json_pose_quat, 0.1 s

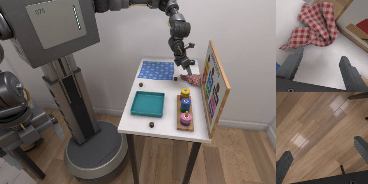R 484 -315 1048, 0 0 -100, 0 100 0, 110. L 484 522 891, 25 36 -90, 83 -56 1, 65. Base. Camera 878 -301 1451, -55 54 -63, 73 68 -6
{"right": {"position": [0.484, -0.315, 1.048], "rotation": [0.000, 0.000, -1.000, 0.000], "gripper": 0.110}, "left": {"position": [0.484, 0.522, 0.891], "rotation": [0.103, -0.859, -0.460, -0.199], "gripper": 0.065}, "base": [0.000, 0.000, 0.000]}

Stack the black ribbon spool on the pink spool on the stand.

{"left": {"position": [0.466, 0.563, 0.881], "rotation": [0.124, -0.820, -0.524, -0.192]}}
